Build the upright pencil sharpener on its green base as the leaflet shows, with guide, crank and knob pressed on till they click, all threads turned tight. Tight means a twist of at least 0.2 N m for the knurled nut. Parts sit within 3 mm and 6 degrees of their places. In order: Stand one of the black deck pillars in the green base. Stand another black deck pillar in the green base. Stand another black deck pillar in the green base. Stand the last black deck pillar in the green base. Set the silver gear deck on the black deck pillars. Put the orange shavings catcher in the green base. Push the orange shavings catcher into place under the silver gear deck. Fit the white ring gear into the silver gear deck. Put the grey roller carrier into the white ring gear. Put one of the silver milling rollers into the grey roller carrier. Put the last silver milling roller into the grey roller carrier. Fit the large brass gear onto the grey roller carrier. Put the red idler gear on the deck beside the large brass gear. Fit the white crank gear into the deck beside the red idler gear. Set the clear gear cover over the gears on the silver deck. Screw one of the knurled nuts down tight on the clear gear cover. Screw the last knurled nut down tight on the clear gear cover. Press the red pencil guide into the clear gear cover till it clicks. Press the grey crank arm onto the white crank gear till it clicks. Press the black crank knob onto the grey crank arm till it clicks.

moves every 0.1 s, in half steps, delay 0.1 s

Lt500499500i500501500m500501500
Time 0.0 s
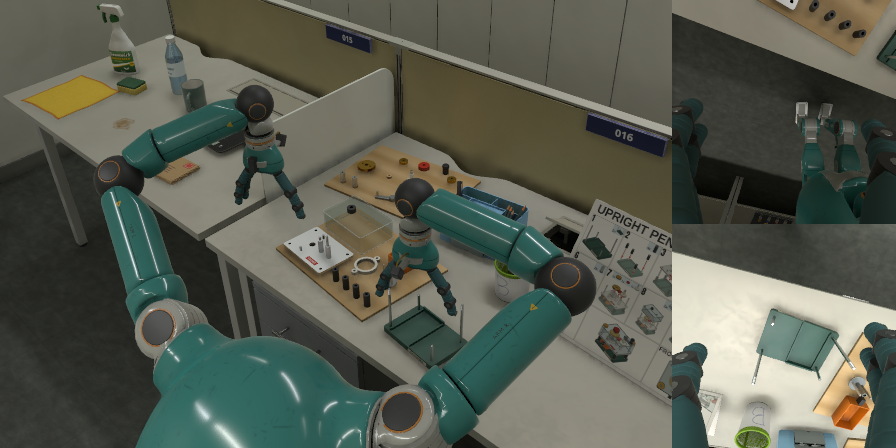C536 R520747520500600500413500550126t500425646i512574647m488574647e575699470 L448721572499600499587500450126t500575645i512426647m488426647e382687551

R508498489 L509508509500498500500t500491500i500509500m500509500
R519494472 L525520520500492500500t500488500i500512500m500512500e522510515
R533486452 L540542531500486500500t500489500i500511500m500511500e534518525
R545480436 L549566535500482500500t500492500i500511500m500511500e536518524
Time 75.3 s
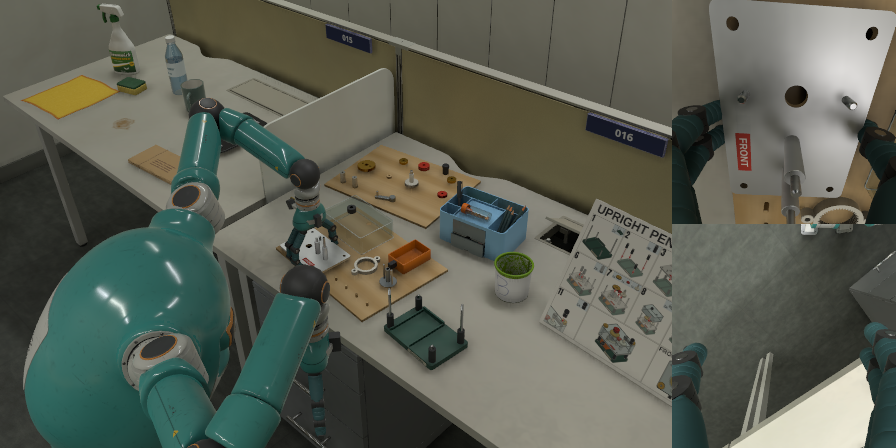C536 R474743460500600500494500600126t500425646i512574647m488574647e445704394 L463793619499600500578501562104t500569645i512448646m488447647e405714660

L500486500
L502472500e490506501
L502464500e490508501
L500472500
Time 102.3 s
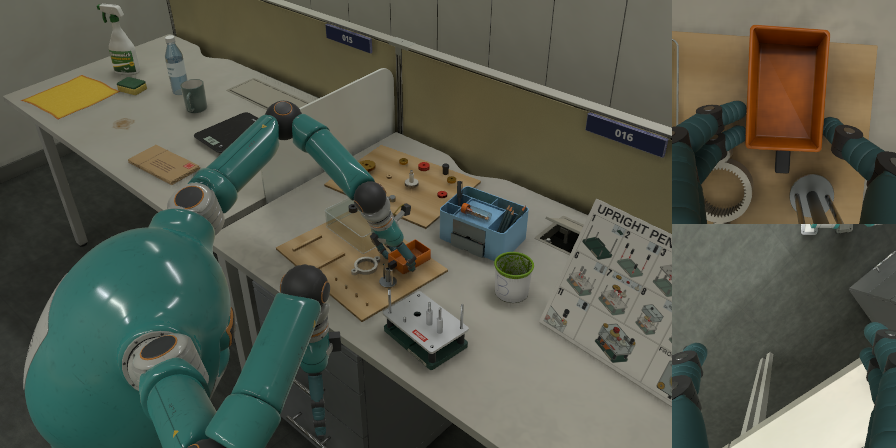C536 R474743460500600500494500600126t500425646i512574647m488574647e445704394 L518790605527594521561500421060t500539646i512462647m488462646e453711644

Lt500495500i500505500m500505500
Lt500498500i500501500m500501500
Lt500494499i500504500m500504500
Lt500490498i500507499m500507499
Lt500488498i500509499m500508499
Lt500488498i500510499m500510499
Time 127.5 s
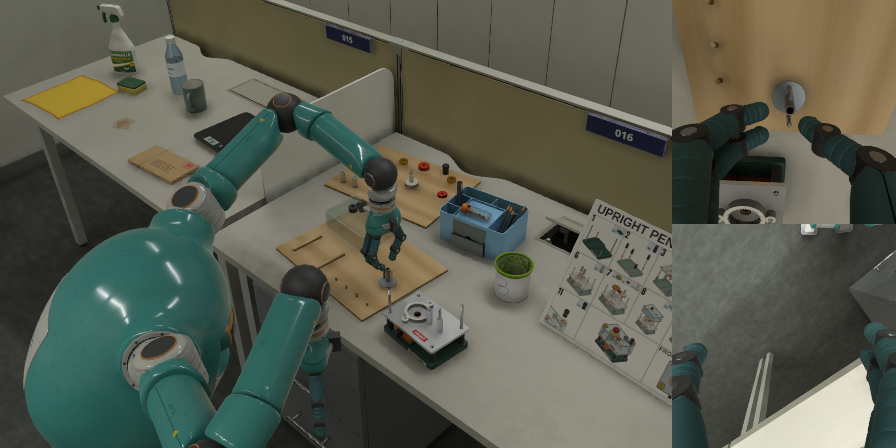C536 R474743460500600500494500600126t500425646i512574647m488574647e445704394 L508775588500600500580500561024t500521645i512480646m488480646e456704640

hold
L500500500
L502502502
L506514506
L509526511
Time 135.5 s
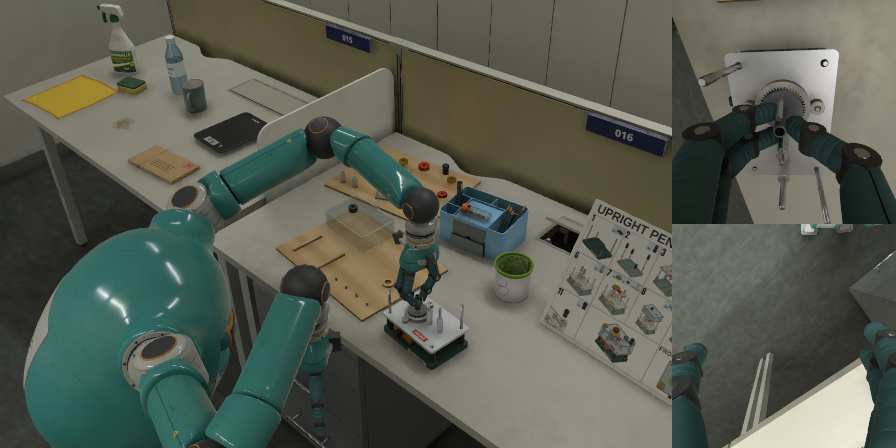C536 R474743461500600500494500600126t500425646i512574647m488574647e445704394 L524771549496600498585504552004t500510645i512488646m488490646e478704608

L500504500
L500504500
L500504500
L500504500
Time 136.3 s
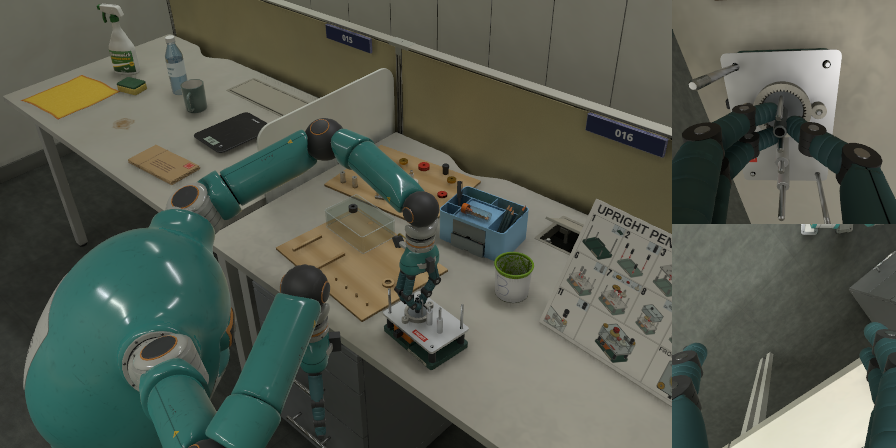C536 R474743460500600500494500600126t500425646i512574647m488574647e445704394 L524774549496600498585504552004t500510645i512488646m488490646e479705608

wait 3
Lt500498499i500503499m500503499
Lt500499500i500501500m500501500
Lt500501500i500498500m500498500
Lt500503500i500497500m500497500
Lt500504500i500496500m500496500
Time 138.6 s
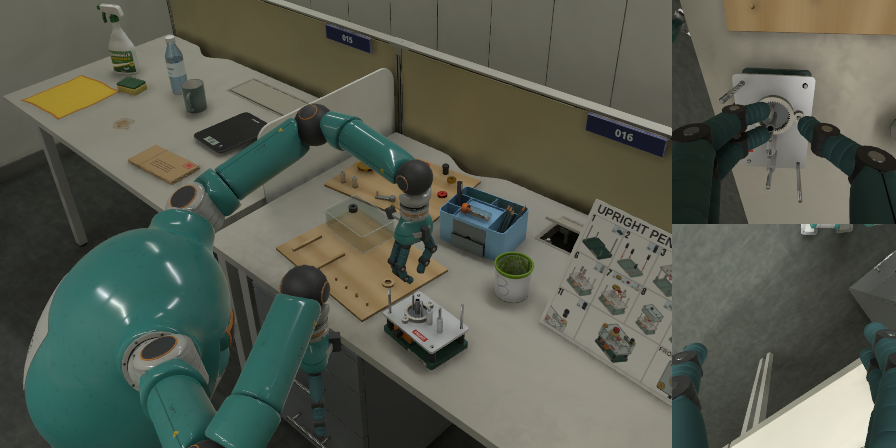C536 R474743460500600500494500600126t500425646i512574647m488574647e445704394 L521760561497600497580504560023t500520645i512481647m488481647e472699617

L475496608502476500500
L475502608502478500500
L477504611500478500500
L477506609500478500500
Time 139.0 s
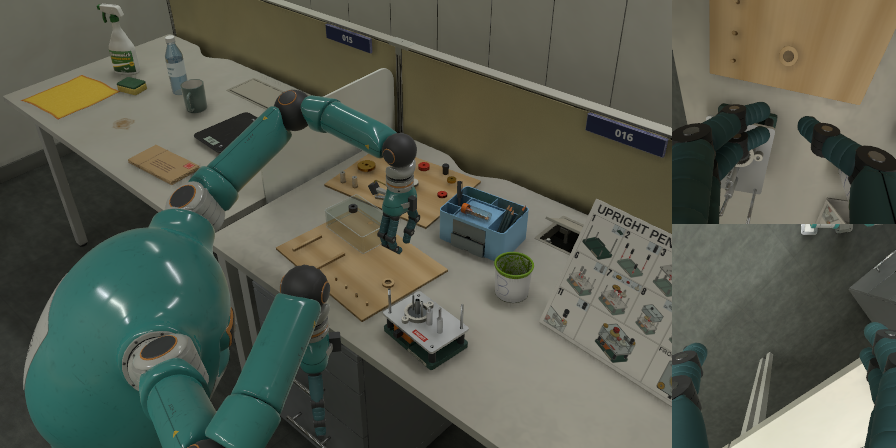C536 R474743460500600500494500600126t500425646i512574647m488574647e445704394 L516758585498600497568503573023t500520645i512481647m488481647e460699633

L475508608502478500500
L475510608502478500500
L477510609502478500500e441510539
L477512609502478500500e443508534
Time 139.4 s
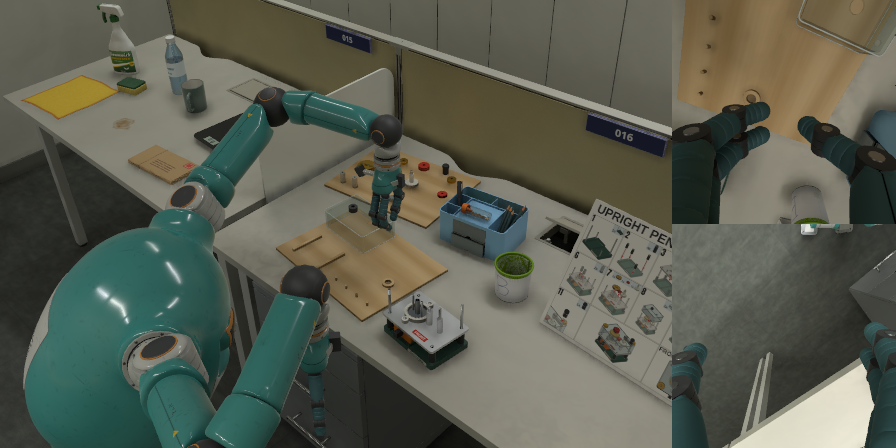C536 R474743460500600500494500600126t500425646i512574647m488574647e445704394 L511760608499600497555503583023t500520645i512481647m488481647e446703646

L475512608502478500500
L475516608502478500500
L477516609502478500500
L475516608502478500500
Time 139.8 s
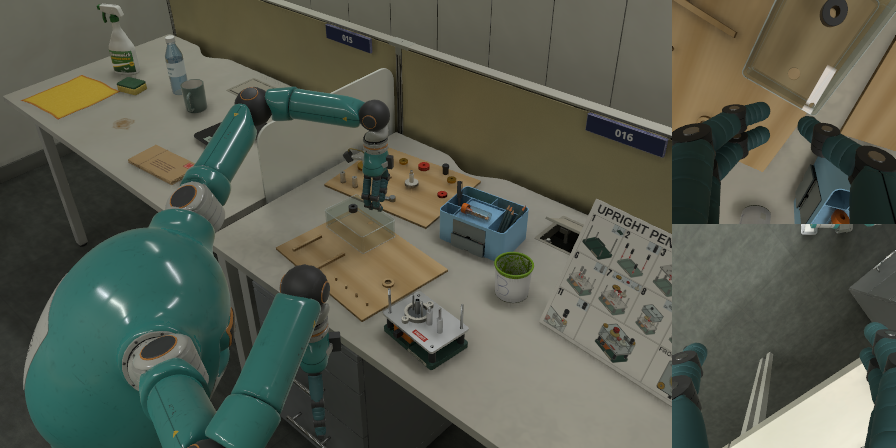C536 R474743460500600500494500600126t500425646i512574647m488574647e445704394 L506763632499600498540502591023t500520645i512481647m488481647e434705653

L475518608502478500500
L476520606502478500500
L478520607502478500500
L478520607502478500500
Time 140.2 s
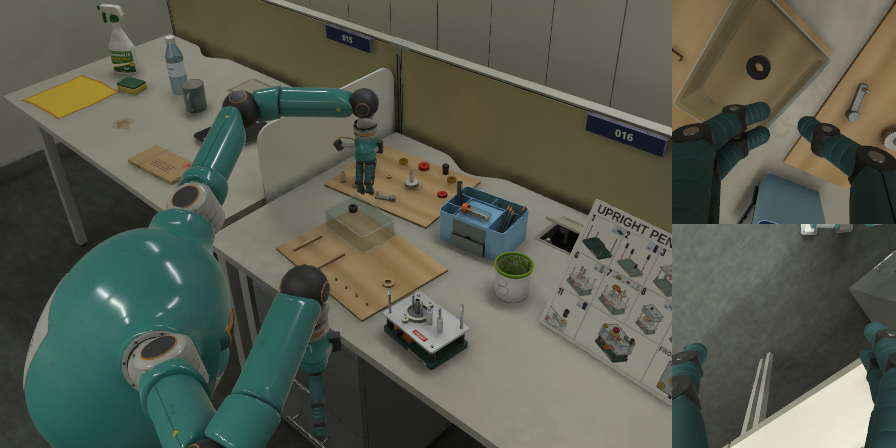C536 R474743460500600500494500600126t500425646i512574647m488574647e445704394 L501766652500600498527502596023t500520645i512481647m488481647e426709656

L476524606502478500500
L476526606502478500500
L476528604504478500500
L478532599504478500500
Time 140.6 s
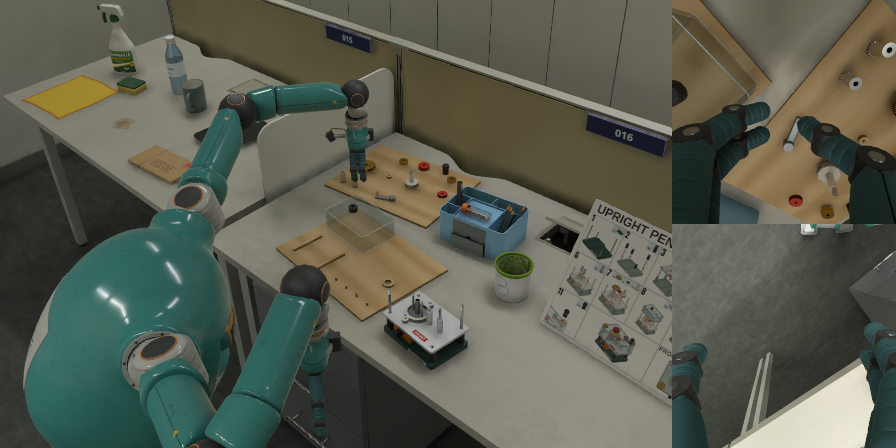C536 R474743460500600500494500600126t500425646i512574647m488574647e445704394 L495772678500600498508502600023t500520645i512481647m488481647e424711657

L481532583502480500500e525504494
L487532559502486500500
L493522534502492498500
L495512516
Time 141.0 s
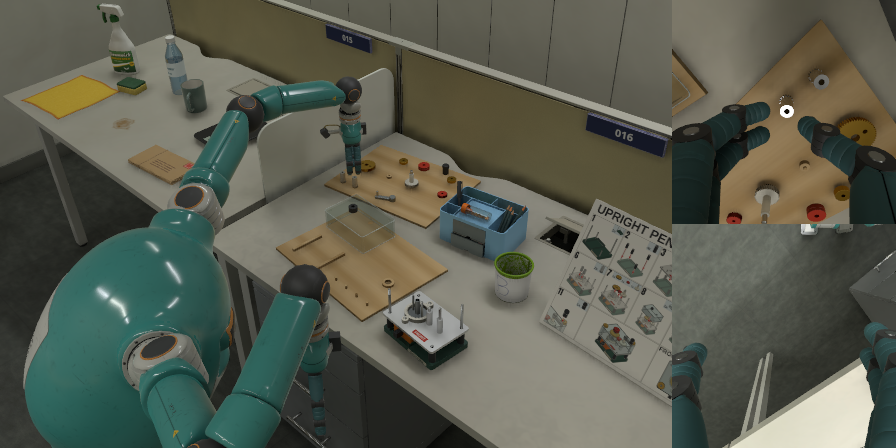C536 R474743461500600500494500600126t500425646i512574647m488574647e445704394 L492779696500600499494501600023t500520645i512481647m488481647e429712656

L500502504
hold
hold
hold
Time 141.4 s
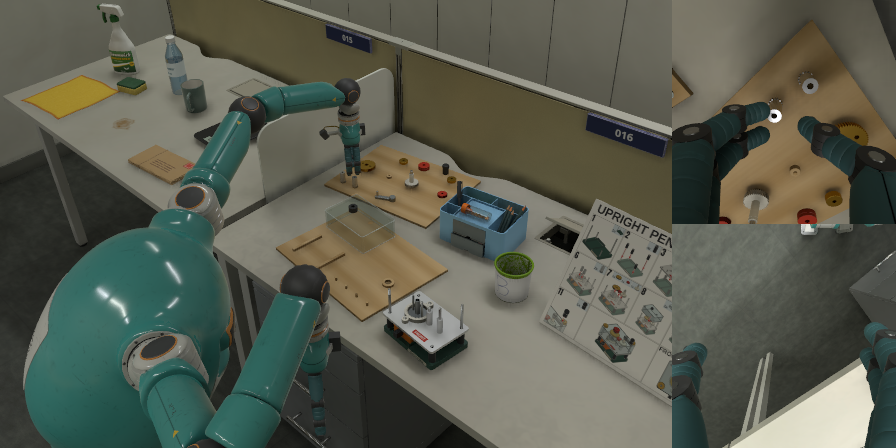C536 R474743460500600500494500600126t500425646i512574647m488574647e445704394 L491780698500600500492500600023t500520645i512481647m488481647e430713656

L503518492
L507536487
L505538490
L502530498
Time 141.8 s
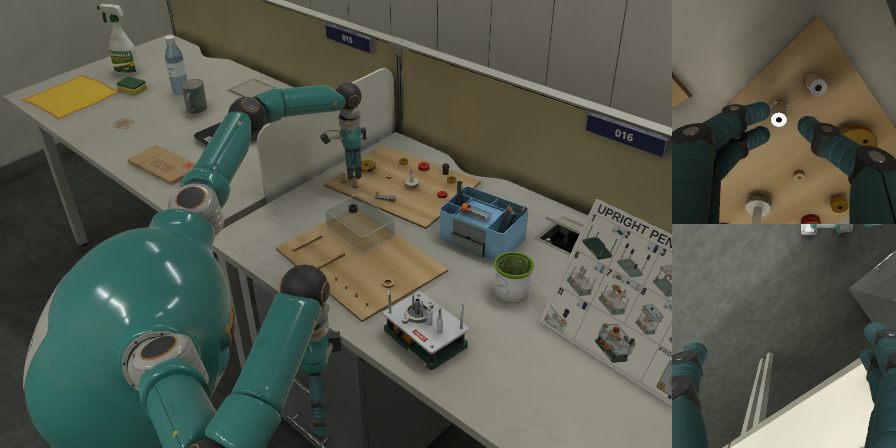C536 R474743460500600500494500600126t500425646i512574647m488574647e445704394 L492784696500600500492500600023t500520645i512481647m488481647e430714656

L500516500
hold
hold
hold
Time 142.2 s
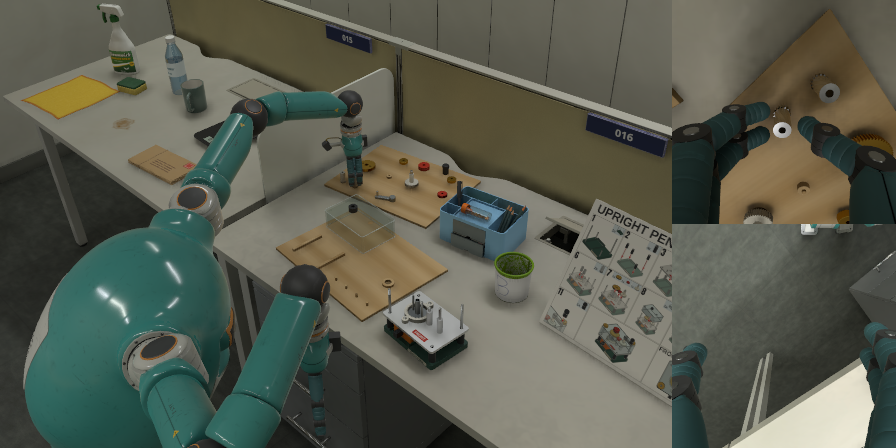C536 R474743461500600500494500600126t500425646i512574647m488574647e445704394 L492788696500600500492500600023t500520645i512481647m488481647e431715656

Lt500496500i500504500m500504500
Lt500495500i500505500m500505500
Lt500495500i500505500m500505500
Lt500495500i500505500m500505500
Lt500495500i500505500m500505500
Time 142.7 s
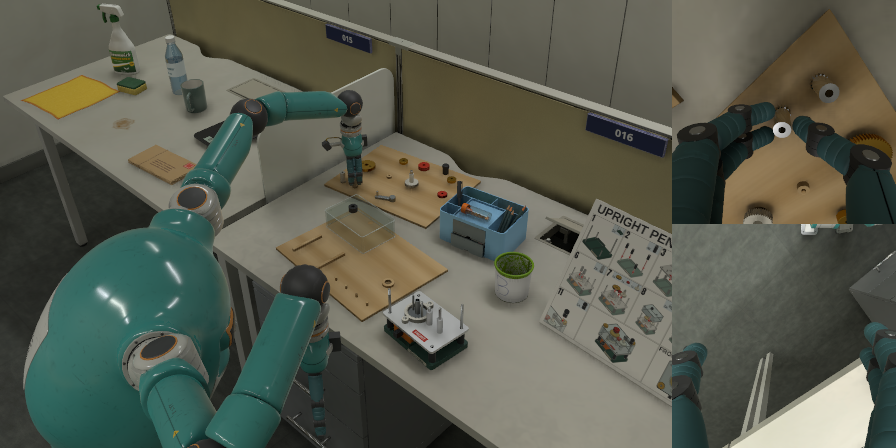C536 R474743460500600500494500600126t500425646i512574647m488574647e445704394 L492788696500600500492500600013t500515645i512485647m488485647e431714656

Lt500495500i500505500m500505500
Lt500497500i500505500m500506500
Lt500498499i500502499m500502499
Lt500495497i500503498m500504498
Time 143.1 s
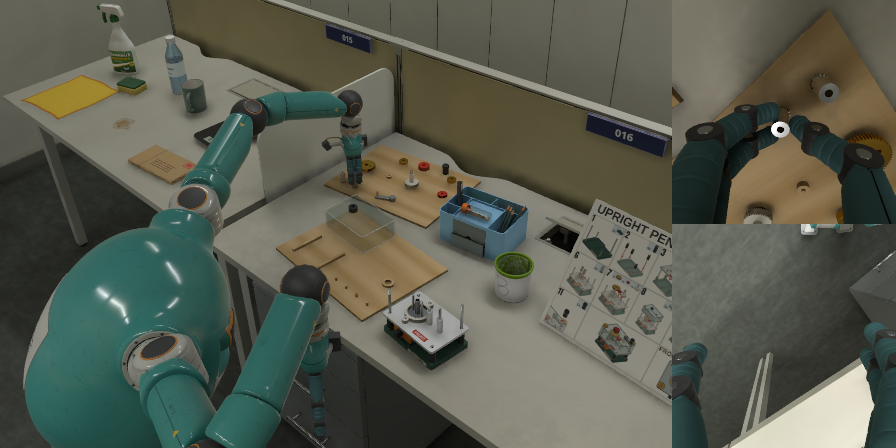C536 R474743460500600500494500600126t500425646i512574647m488574647e445704394 L492788696500600500492500600007t500513646i512489647m488489647e431714656

Lt500494497i500503498
Lt500493497i500505498m500505498
L500492500t500494498
L500484500
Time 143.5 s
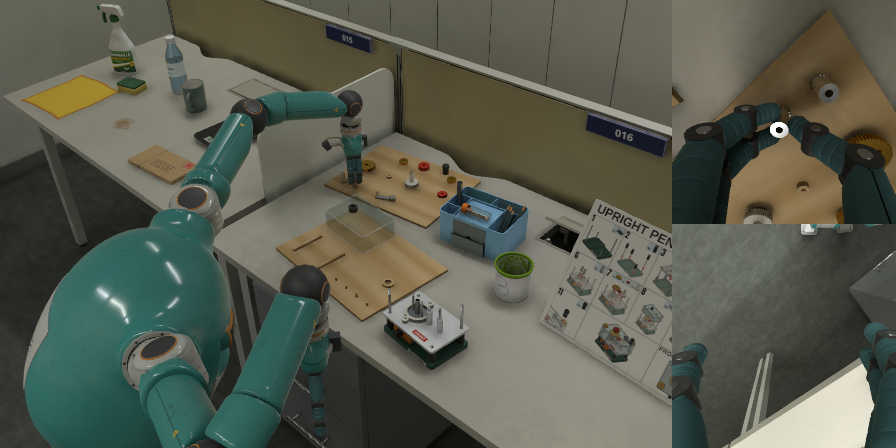C536 R474743460500600500494500600126t500425646i512574647m488574647e445704394 L492788696500600500492500600005t500511645i512489646m488490647e431714656

L500472500
L500466500
L500476500
hold
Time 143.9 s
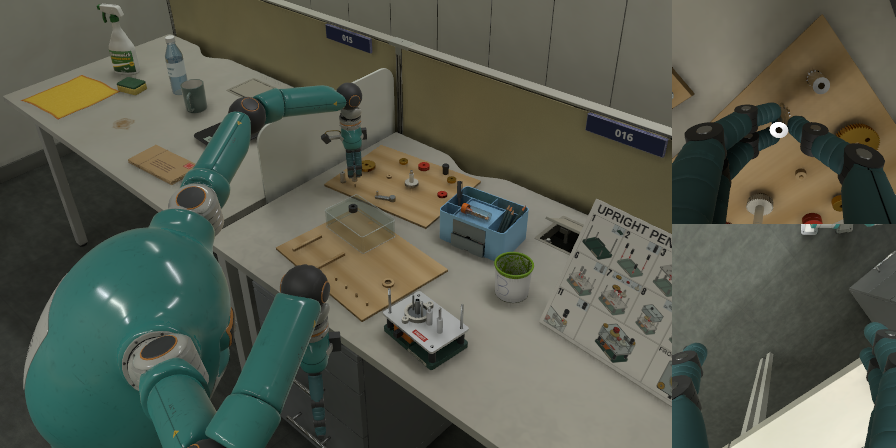C536 R474743460500600500494500600126t500425646i512574647m488574647e445704394 L492782696500600500492500600005t500511645i512489646m488490647e430713657

hold
hold
L506484480500502500500
L509466457498506500500
L515454433498512500500
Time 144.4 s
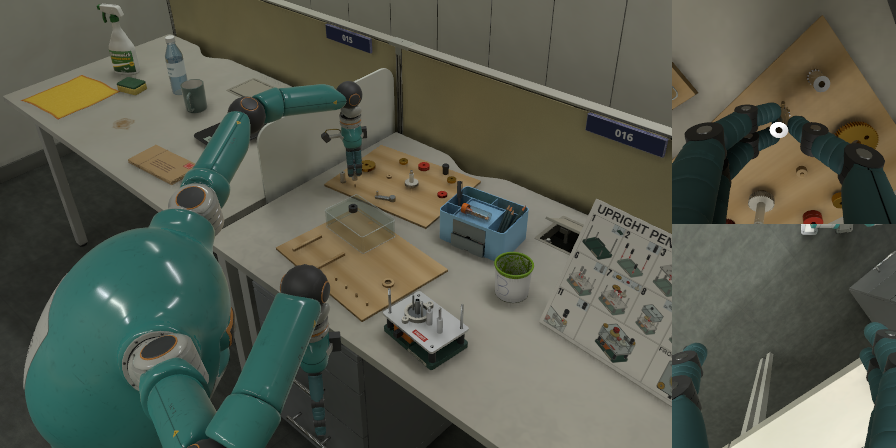C536 R474743461500600500494500600126t500425646i512574647m488574647e445704394 L492781695500600500493500600005t500511645i512489646m488490647e429713657

L519454415500520500500
L520458405500526500500
L520464399498530500500
L522470397496530502500
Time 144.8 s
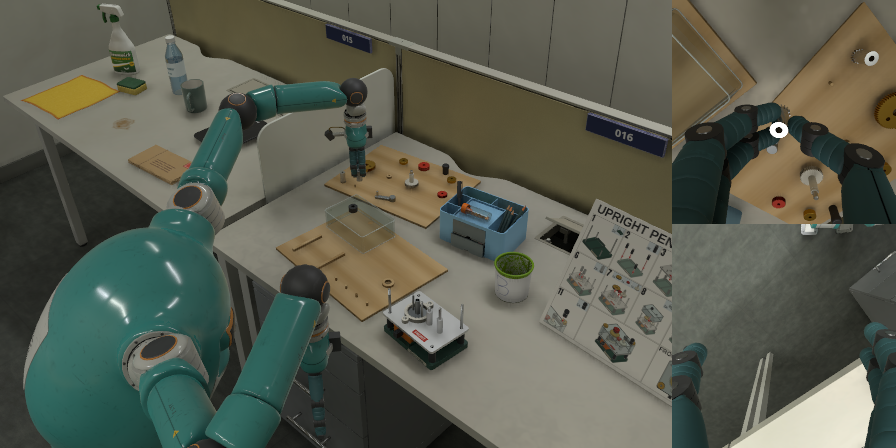C536 R474743460500600500494500600126t500425646i512574647m488574647e445704394 L496771678500600500507500600005t500511645i512489646m488490647e424710657

L522474397498532502500
L522478395498532502500
L522480395498532500500e523486490
L522482395498532500500e529482486
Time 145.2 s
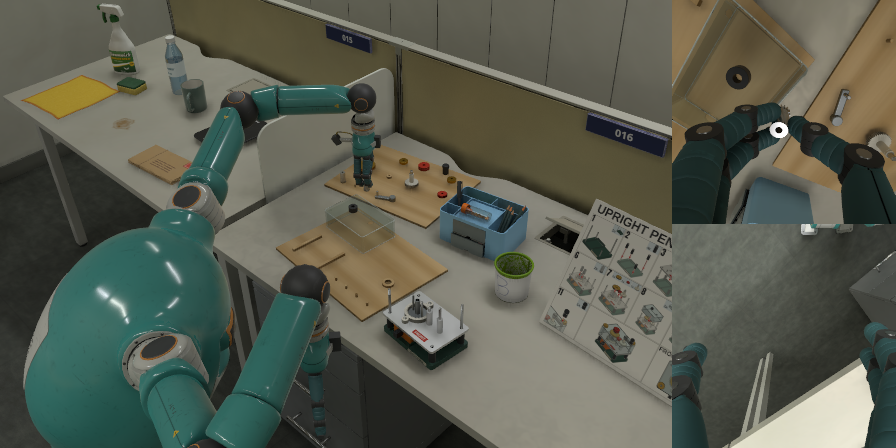C536 R474743461500600500494500600126t500425646i512574647m488574647e445704394 L500765655499600499530501595005t500511645i512489646m488490647e426709656

L522482395498532500500e537482483
L522486393496532502500
L522488393496532502500
L522490393498532502500
